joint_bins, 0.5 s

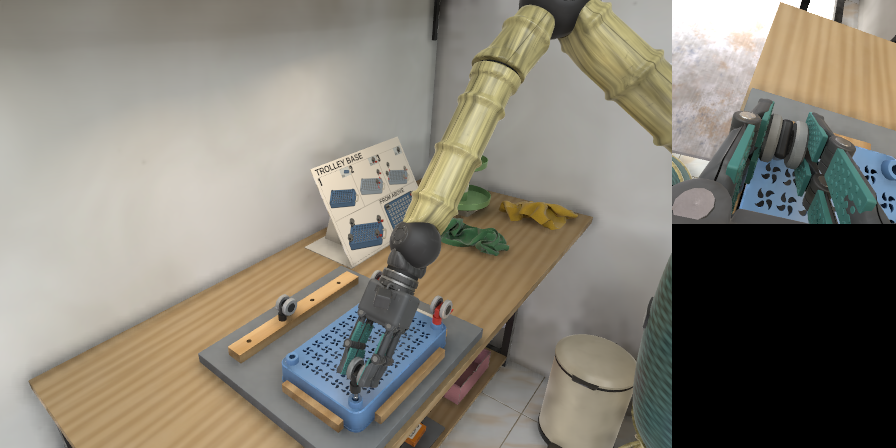R joints 133 -5 46 114 54 -3 70, 550 304 135, 4 64 -77, 100 -5 0, 31. Torso joints 555. Camera 218 773 691, 56 -70 -44, -79 -62 -2

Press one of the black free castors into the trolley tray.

121 130 129 128 126 134 125 49 128
